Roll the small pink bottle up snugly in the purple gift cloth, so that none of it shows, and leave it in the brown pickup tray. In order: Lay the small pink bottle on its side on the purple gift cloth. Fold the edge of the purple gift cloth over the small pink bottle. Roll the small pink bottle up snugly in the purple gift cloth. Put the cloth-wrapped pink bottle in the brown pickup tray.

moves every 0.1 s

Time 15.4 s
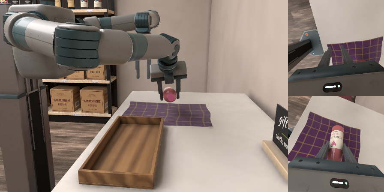C514 R527565503511578561599490494053e463507399 L500554554500600500599500484039e509481638

R496522549513511509500
R497531532
R499534515504503502500
R499531504
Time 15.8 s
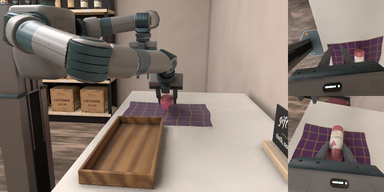C514 R526575517511572569599500484053e466516404 L500554554500600499599500483039e508481638

R499521500501501500500
hold
hold
hold
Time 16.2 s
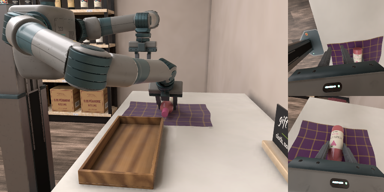C514 R527580517512571570599500483053e466520404 L500554554500600500599500483039e508481638

hold
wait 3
L498498500
hold
hold
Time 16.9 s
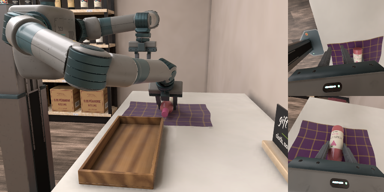C514 R527580517512571570599500483053e466520404 L500554554500600500599500484039e508481638

hold
hold
R499501501499500500527
hold
R499500501
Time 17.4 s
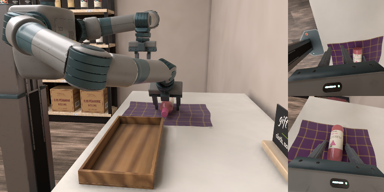C514 R526580517512571569599500483080e466520404 L500554554500600500599500484039e508481638

hold
R498491496497500500500
R497478489492500501500
R496464482487500502500
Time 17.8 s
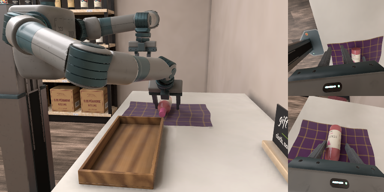C514 R526578515512573567598500483080e466517404 L500554554500600500599500484039e508481638

R494455476483499503500
R485458472480500504491e507447500
R471471470478500504500e504451500
R457487469478500504491e499459498
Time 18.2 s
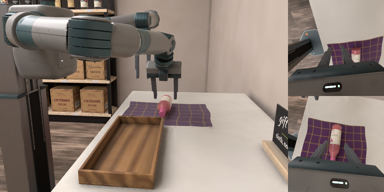C514 R522565507509586550599500483071e468500403 L500554554500600500599500484039e508481638

R447498469478500504500
R442504469478500504491 L496506497
R440507469477499504500 L490517492
R440508469477499504491 L484530486
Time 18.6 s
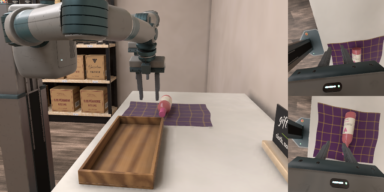C514 R504565496505596527598500483053e466491401 L499556553500600500599500484039e509482637

R440508469478499504500e503481505 L480539482
R447514472480500504496 L480544482e511527472
R458524479485500503500 L484546486
R472532487490500502500 L489542492
